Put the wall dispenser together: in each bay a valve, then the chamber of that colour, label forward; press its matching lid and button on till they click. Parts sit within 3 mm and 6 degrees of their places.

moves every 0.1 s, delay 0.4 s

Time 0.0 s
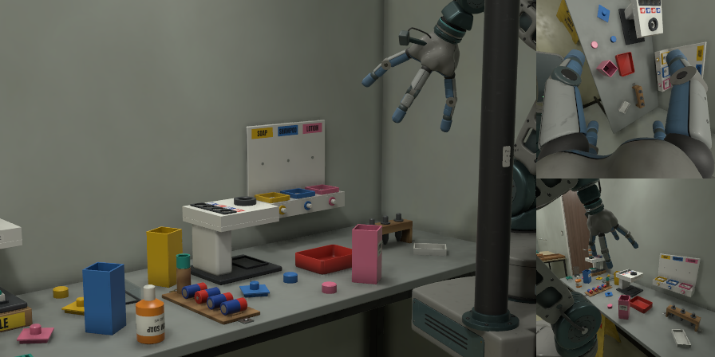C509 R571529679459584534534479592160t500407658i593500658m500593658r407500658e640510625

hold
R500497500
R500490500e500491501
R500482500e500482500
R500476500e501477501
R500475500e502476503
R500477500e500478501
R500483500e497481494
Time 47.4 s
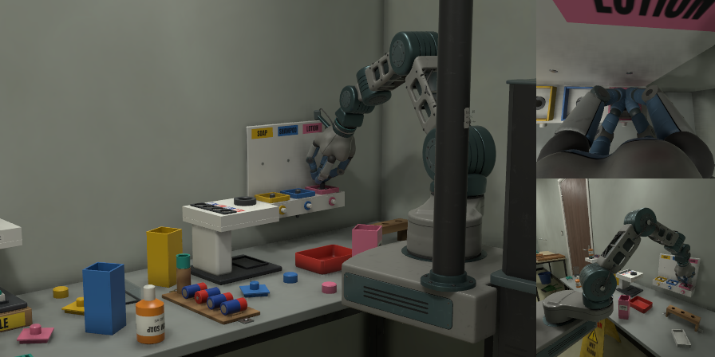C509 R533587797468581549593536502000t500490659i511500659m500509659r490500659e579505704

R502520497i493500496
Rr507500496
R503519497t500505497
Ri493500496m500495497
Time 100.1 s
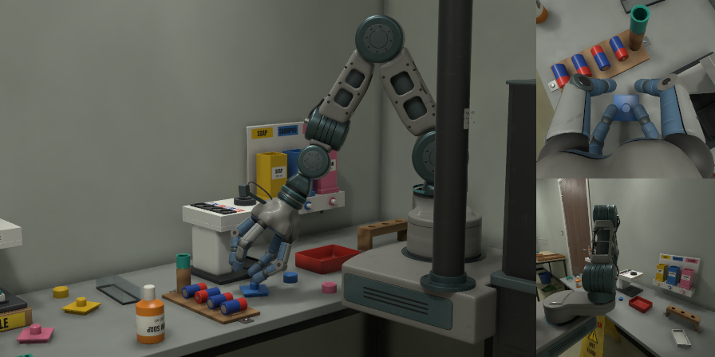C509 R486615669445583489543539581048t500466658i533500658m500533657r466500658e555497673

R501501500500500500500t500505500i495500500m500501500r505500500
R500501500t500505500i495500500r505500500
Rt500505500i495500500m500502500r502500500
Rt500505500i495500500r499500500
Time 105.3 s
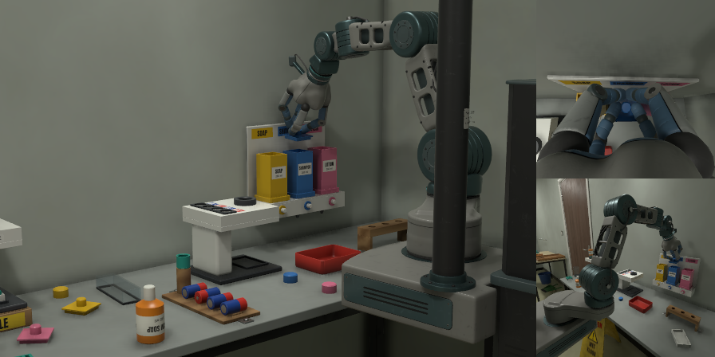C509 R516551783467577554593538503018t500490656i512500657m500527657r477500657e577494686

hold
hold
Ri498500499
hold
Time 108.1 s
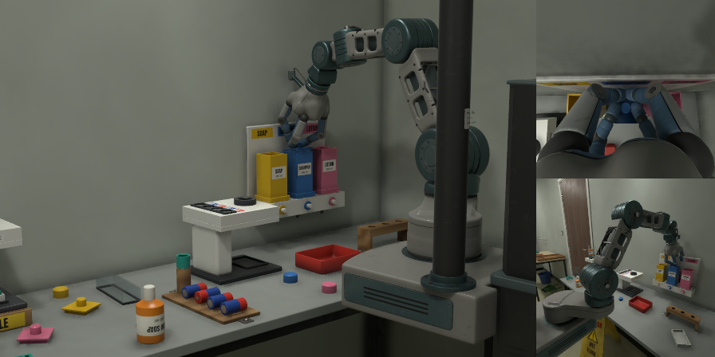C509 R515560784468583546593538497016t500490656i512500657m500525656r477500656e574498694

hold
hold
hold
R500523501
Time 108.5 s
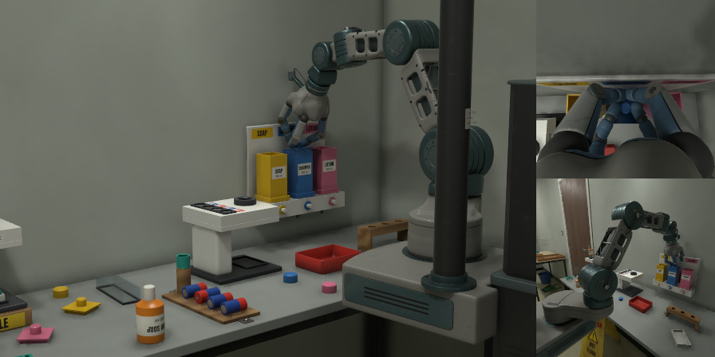C509 R515560784468582546593538497016t500489656i512500657m500524655r478500656e574499694

R501526501
R501527501
hold
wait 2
R500529501
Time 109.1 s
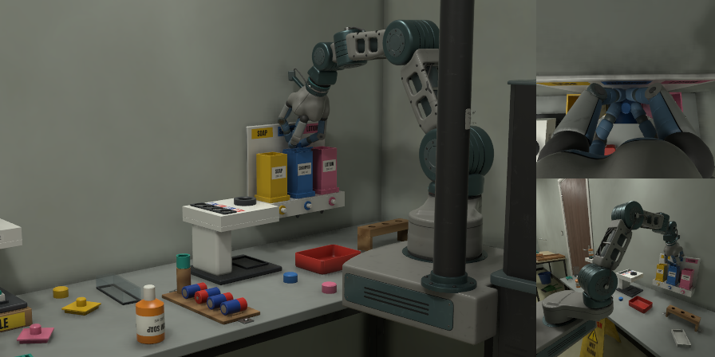C509 R515560784467582547592538498016t500489656i512500657m500524655r478500655e574499694

R500531501
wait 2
R501531501
hold
R501524501
R501513501
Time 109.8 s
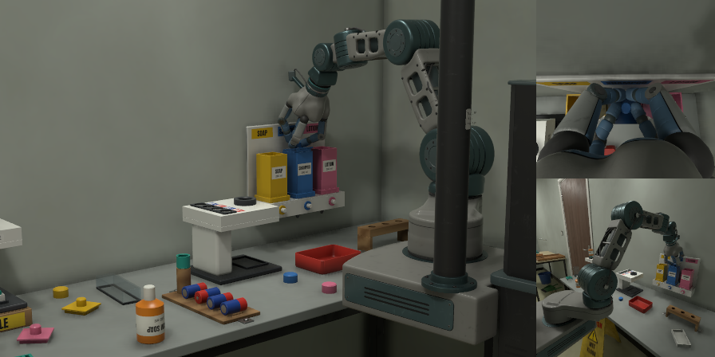C509 R515560784467582547592538498015t500489656i512500657m500524654r478500655e574499694

R501506501
R501501501
R500500502
R498500504
R497501503
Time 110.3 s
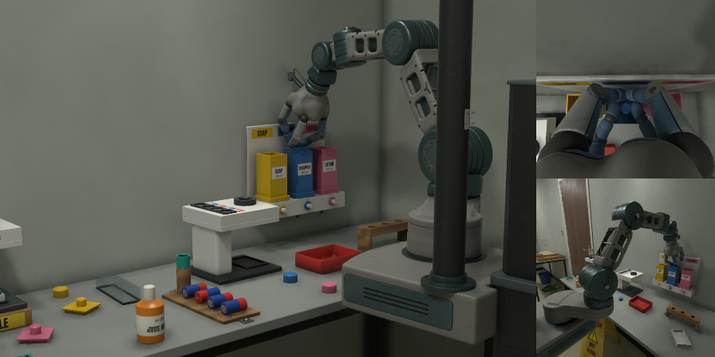C509 R515560785468583546593537497016t500489656i512500657m500524655r478500655e574499694

R497502499
R498502497
R499502496
R501502496
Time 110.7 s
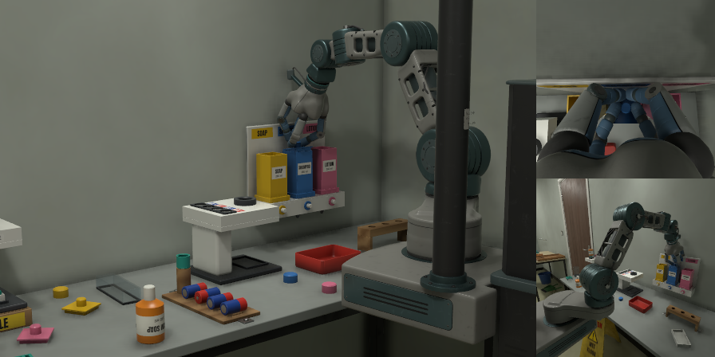C509 R515560785468584545593537497017t500489656i512500657m500526657r477500657e574499695

R502502496
R503502497
R504502499
R504502501
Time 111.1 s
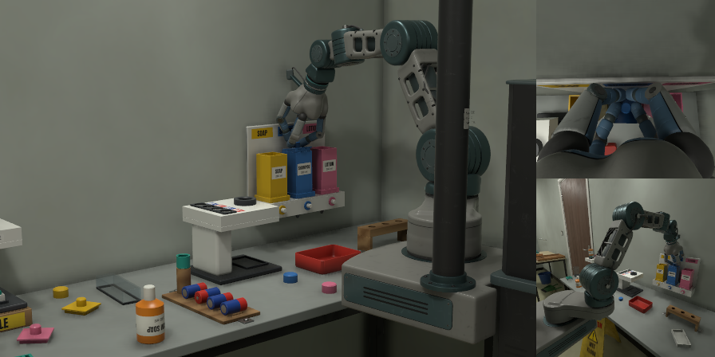C509 R515560784468583545593537497017t500489656i512500657m500526657r477500657e573499694

R503502503
R502502504
R501502504
R499502504
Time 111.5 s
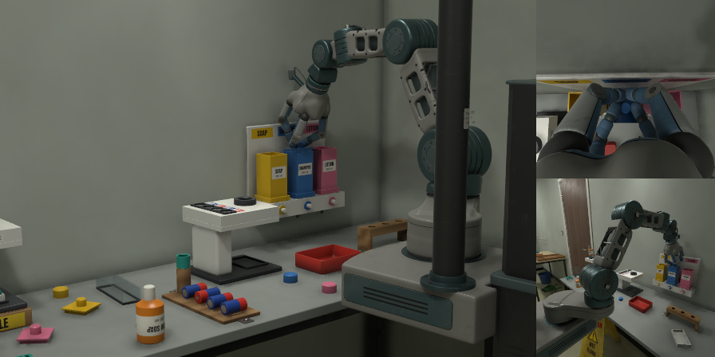C509 R516560784468583545593537497017t500489656i512500657m500526657r477500657e575498693

R498502504
R496502503
R496502501
R496502499
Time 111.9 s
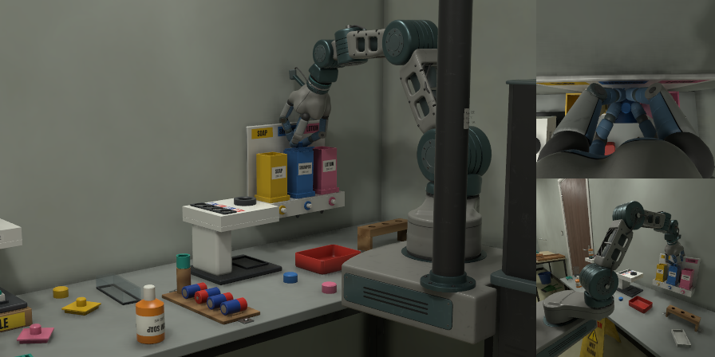C509 R516560785468583545593537497017t500489656i512500657m500526657r477500657e575499694

R497502497
R499502497
R502502498
R503503499
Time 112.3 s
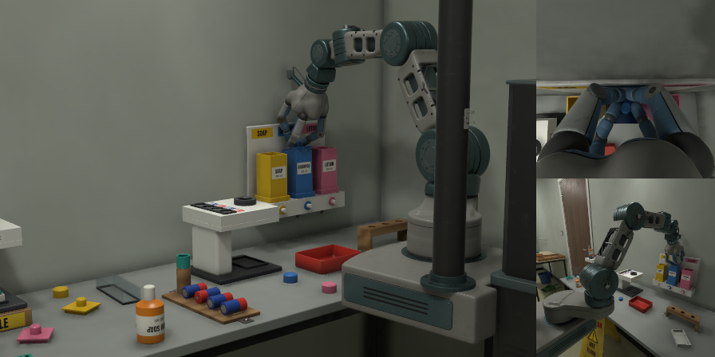C509 R515559786468584545593537497017t500489656i512500657m500526657r477500657e573499695

R502505500
R501508500
R501512500
R500515500
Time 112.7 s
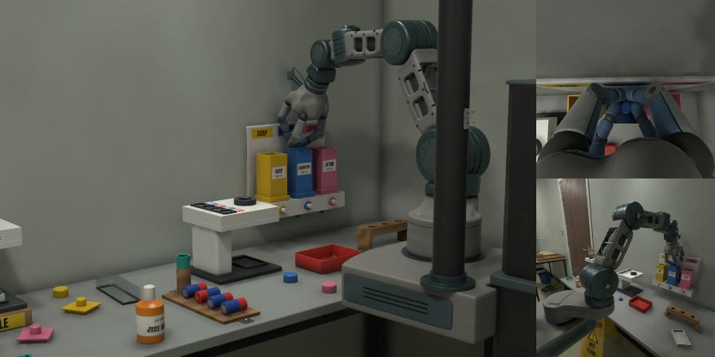C509 R515560785468583545593537497017t500489656i512500657m500526657r477500657e574499694

R500518500
R500519500
R500519501
hold
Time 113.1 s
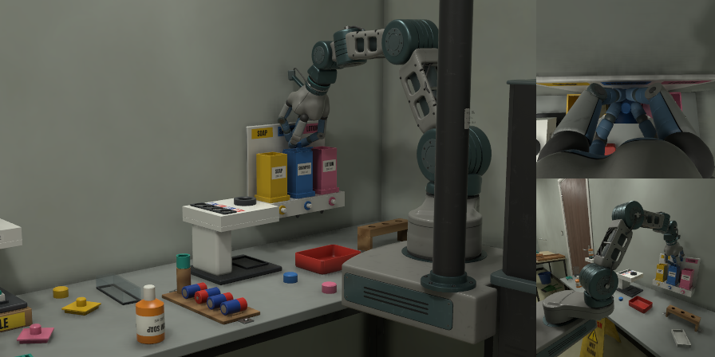C509 R516560785468583546593538497016t500489656i512500657m500525656r478500657e574498694

hold
hold
R500523500
R500526500
R500527500
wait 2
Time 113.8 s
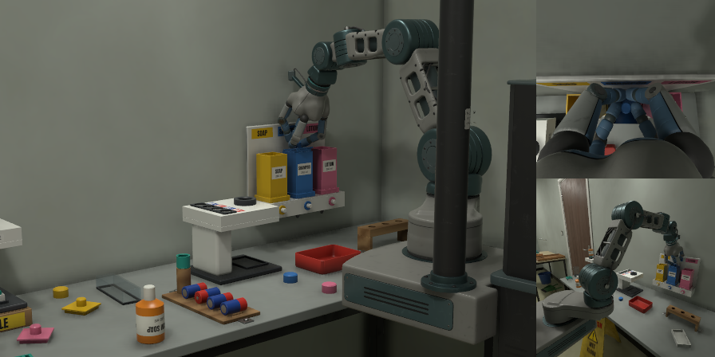C509 R515560785468582546593538497016t500489656i512500657m500524655r478500656e574499694

hold
R500528501
R500530501
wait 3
R500529501
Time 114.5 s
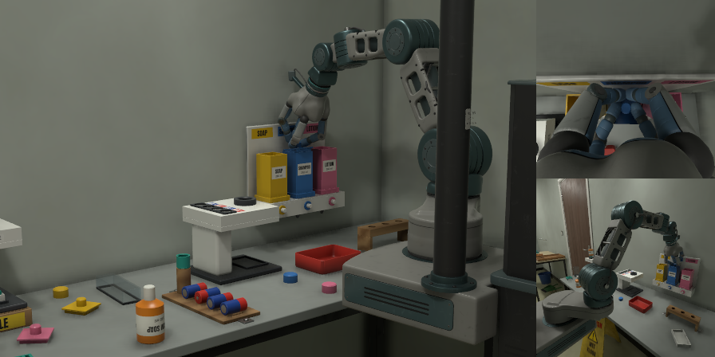C509 R515560785467582547592538498016t500489656i512500657m500524655r478500655e574498694

R500526501
R500521501
R500515501
R500509500
R501504500
R501498500
